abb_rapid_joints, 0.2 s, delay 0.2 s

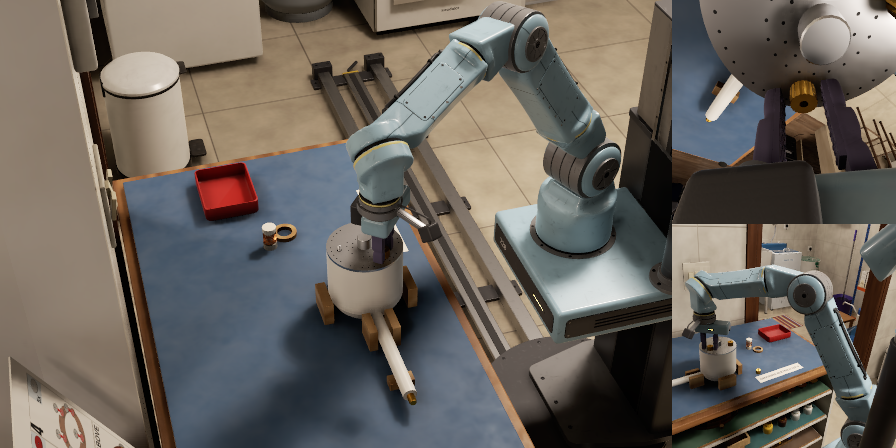R joints -22 27 12 79 -32 88 46, 533 263 1037, 0 0 -100, -62 -78 0, 26. Torso joints 426. Camera 911 1550 2172, -18 -76 -62, -97 26 -3
MoveAbsJ [-21.6,27.5,11.7,78.8,-31.7,88.5,46.3], vmax, fine, tool0;
g_MoveTo 25.8;
Set_torso [426.4];

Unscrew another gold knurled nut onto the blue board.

MoveAbsJ [-27.5,26.9,0.6,79.2,-25.7,87.6,91.1], vmax, fine, tool0;
